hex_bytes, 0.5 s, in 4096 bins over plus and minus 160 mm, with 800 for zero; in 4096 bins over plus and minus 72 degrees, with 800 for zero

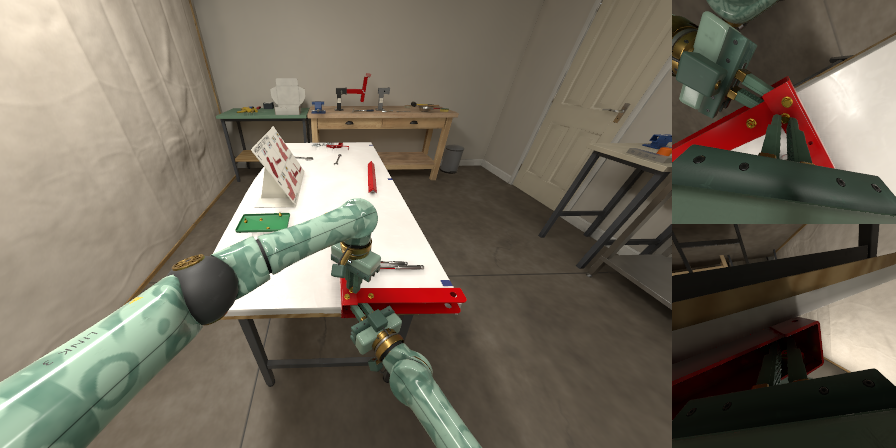R 45 496 367, -49 -1 87, -87 0 -49, 10. L 44 459 379, 1 100 0, -76 1 65, 10. Base. Head 0 35. Camera 531, 0 57 82, 100 0 0

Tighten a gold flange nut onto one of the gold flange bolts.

800800800800800800FFF8167CB80A7FB7FBD5BC66800800800800800
